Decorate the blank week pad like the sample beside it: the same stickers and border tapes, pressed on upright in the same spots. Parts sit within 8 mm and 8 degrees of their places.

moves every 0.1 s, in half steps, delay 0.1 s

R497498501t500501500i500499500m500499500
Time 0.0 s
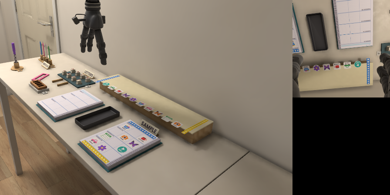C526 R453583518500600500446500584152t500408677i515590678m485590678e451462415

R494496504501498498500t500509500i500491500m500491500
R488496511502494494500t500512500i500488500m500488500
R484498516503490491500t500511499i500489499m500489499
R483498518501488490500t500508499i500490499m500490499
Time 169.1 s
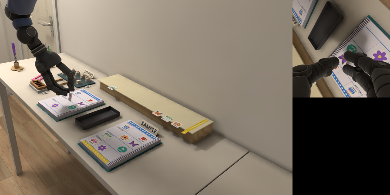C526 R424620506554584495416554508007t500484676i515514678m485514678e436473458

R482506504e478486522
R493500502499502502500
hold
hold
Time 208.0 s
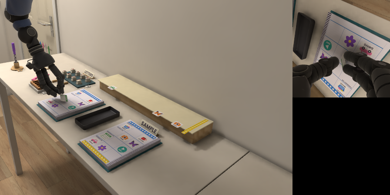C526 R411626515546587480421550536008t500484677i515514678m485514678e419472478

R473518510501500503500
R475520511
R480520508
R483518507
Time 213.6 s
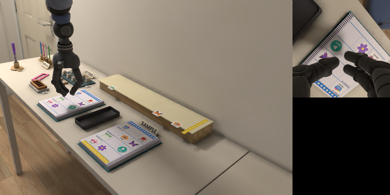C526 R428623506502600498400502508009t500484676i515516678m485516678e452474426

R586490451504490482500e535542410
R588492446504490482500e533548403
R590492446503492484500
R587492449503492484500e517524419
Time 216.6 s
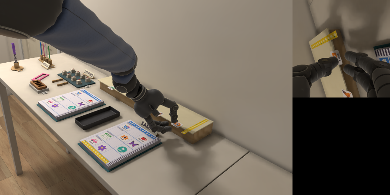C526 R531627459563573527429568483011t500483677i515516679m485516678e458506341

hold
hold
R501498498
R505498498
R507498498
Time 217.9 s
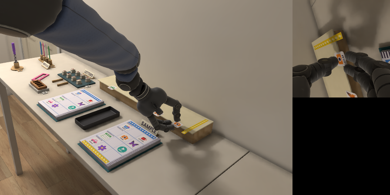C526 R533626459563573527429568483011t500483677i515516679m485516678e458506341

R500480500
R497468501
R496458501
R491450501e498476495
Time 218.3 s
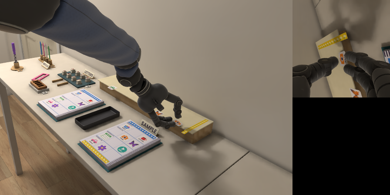C526 R534621458563573527429568483011t500483677i515516679m485516678e457504340

R485448501499500502500t500501499i500498499m500499499e499478496
R468458502499500504500t500504499i500496499m500496499e499484496
R448470503497502508500t500501500i500499500m500499500
R432482513496506507500t500503499i500497499m500498499
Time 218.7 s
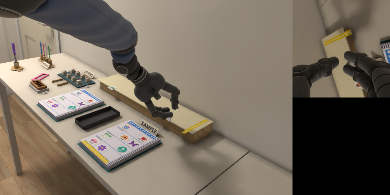C526 R528612458561574527427567483007t500485676i515514678m485514678e456499338

R423492527496510505500t500499500i500501500m500500501
R414500542496514505500i500501500e519494568
R409502551496514505500t500499501i500501501m500500501e524492591
R409502558494514504500e521488605
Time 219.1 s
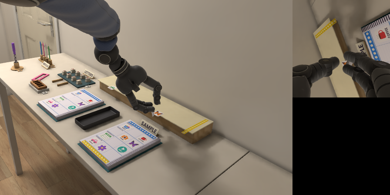C526 R512611465560577521424563487007t500485676i515514678m485514679e458496345

R410504560494514506500e519494612
R410504565496514507500e516496622
R412506567496514505500e510496626
R415504570496514505500e504496630
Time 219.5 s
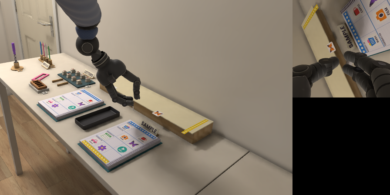C526 R493612478559580513420560493007t500484677i515514679m485514679e462494369

R415504570494514504500
R415506570494514504500
R417508569496514505500
R418510567496514505500
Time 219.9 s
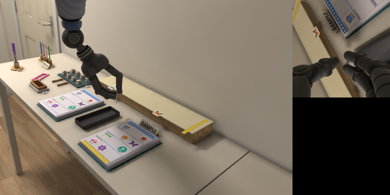C526 R475614493557582505418557500007t500484677i515514679m485514679e462493397

R419510565496512505500e472494626
R423510558496512505500e462462624
R430508550497512503500e454448617
R440514541497510503500e449448607
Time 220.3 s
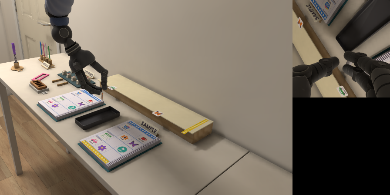C526 R458617506555584498417555507007t500484677i515514679m485514679e456490425

R450518536497508503500e453456590
R461520527499506504500e459468571
R471518518499504504500e474490546
R482508509
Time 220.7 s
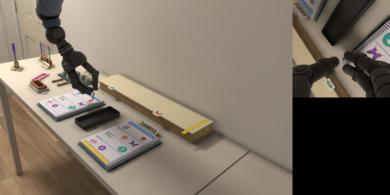C526 R449621513553584494416554511007t500484677i515514679m485514679e445480446

R492500504
hold
hold
hold
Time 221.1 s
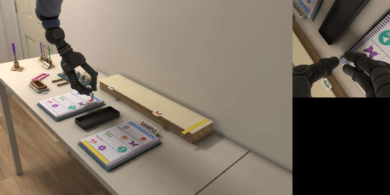C526 R448622514552585493416553511007t500484677i515514679m485514679e443480449

hold
hold
hold
hold
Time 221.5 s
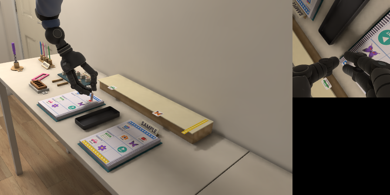C526 R447622514552585493416553511007t500484677i515514679m485514679e443480449

R484502503
R471508505
R458508507499500502500e481496530
R451506507e469476540
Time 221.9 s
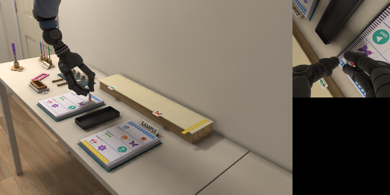C526 R443623514552585493416552511007t500484677i515514679m485513678e442481451

R451504507499500502500e473484537
R458504507501500503500
R463506504
R465512503499500502500
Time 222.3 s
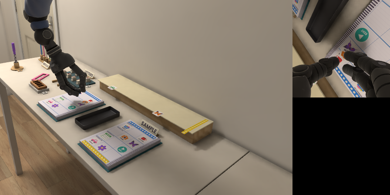C526 R434625516551586494415551511007t500484677i515514679m485513678e437477458

R466514505499500504500
R468516506
R472518503501500503500
R476518502
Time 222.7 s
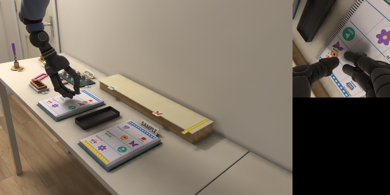C526 R427629517549587494414549511007t500484677i515514679m485513678e435480462

R480518504
R482516502
R489510502
hold
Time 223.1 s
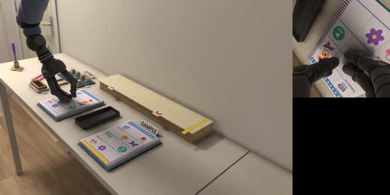C526 R423633517549587494413549511007t500484677i515514679m485513678e434484464

hold
R498496499
hold
hold
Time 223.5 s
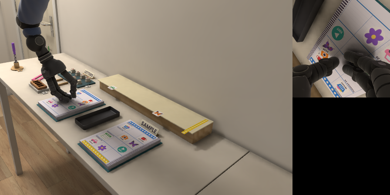C526 R424633517549587494413549511007t500484677i515514679m485513678e434485465

hold
R498498499
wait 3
R496486501499502502500
R498476499501502504500e508482484
R504480499502504511500
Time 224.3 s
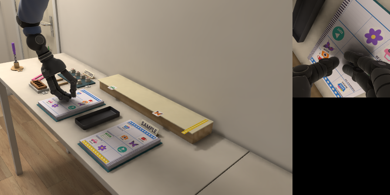C526 R423631517548588494413548512007t500484677i515514679m485513678e435484464

R511490499506510521500
R524496498507512528500
R535496495509514530500
R544496496509514530500
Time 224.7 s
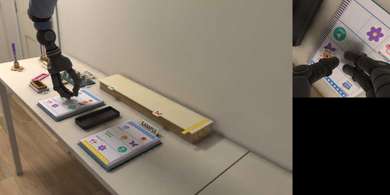C526 R427630517532595495408533520007t500484677i515514679m485513678e442483452

R546496497508514532500
R544498496508514532500
R542498495511512531500
R535500495511512531500e531528422
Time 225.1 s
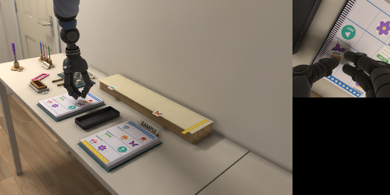C526 R437630516508600498405508532007t500484677i515514679m485513679e453487431

R527500494509512530500
R516504497507508523500
R507512498506504519500
R501514498504502512500
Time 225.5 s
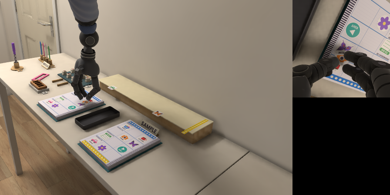C526 R442631515488599504409487538007t500484677i515514679m485513679e458492417

R500512500
R497504501502500501500
R496500501
hold
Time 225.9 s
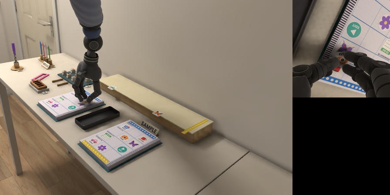C526 R442634515484598506409482539007t500484677i515514679m485513678e460496414

hold
hold
R496500501500498500500
hold
hold
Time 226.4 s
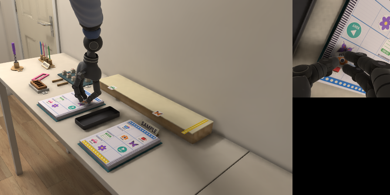C526 R442634515483598506409482538007t500484677i515514679m485513678e460497414

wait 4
R497500501
hold
hold
R492498504500496500500
R488498504500494500500
R487498506500490500500
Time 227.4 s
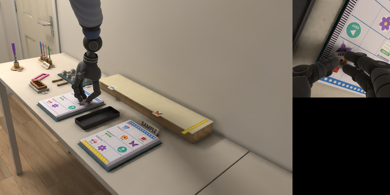C526 R441634515483598506408482536007t500485677i515514679m485513679e459497414

R490498505500486500500
R490498505500486500500
R488498504500486500500
R486498504500488500500
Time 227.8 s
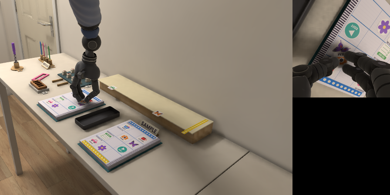C526 R439634516483598504405482527007t500485677i515514679m485513678e459496417

R486498504500490500500
R489498502t500499500
hold
hold
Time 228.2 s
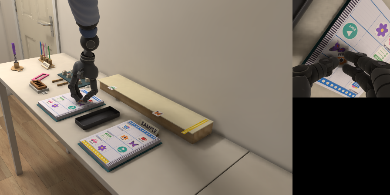C526 R437634517482598503404482521007t500484677i515514679m485513679e458495419

hold
R489498501
R480498502500502500500t500501500
R478498503500506500500t500501500
R480498504500512500500
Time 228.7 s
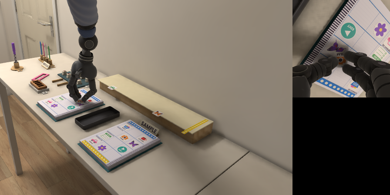C526 R435634517482598504404482522008t500483677i515514679m485513679e458495419

R482498504500518500500t500502500e500508500
R482498502500522500500
R482498502500526500500
R484498505500530500500t500502499
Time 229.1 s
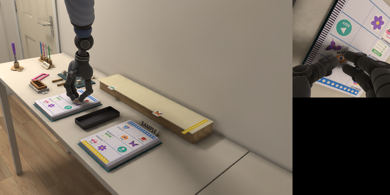C526 R432634518484598506408483536008t500484677i515514679m485513678e458496418

R486500504500532500500t500503499
R490498505500532500500t500501499
R490498503500530500500
R490498503500526500500t500499500
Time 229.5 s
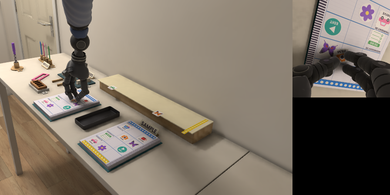C526 R430634519486599510420483557006t500486676i515514679m485513678e459500415

R492498504500522500500
R495496502500518500500e501504496
R495496502500514500500
R495498502500510500500
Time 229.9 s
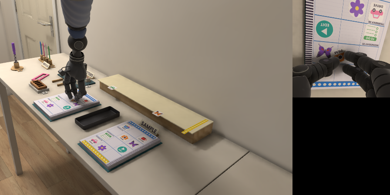C526 R429634519487598512430483569006t500485676i515514679m485513678e460502414

hold
hold
hold
R497494501500498500500
R497490501500496500500
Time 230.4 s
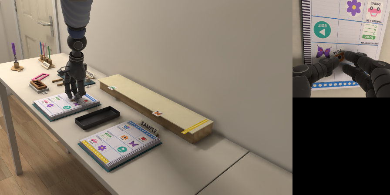C526 R429635519488598512432483571006t500485676i515514679m485513679e460503414

R496492499500490500500
R496496499500484500500
R499498497500480500500
R499498496500476500500
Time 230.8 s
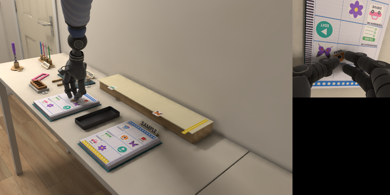C526 R428634519487598511427482566006t500485676i515514679m485513678e460501414

R498498493500472500500
R498498493500472500500
R499498496500476500500e496488511
R499498497501478498500
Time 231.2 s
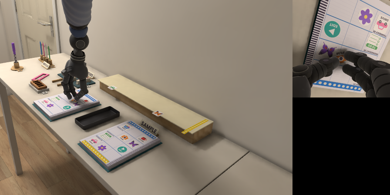C526 R429634518484598509416482550006t500485676i515514679m485513679e459500415

R499496497501484498500
R498496499500488500500
R498502499
R497506501
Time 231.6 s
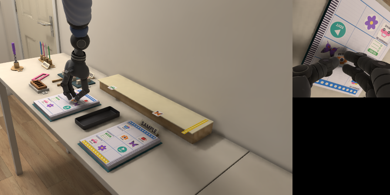C526 R429633517483598507409482539006t500485676i515514679m485513679e459497417

hold
hold
hold
R490498503
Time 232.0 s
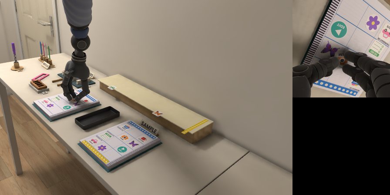C526 R429635517483598507409482538006t500485676i515514679m485513678e459498417

R485498506499500497500
R485498506499502497500
R485498506500506500500
R490498503500510500500
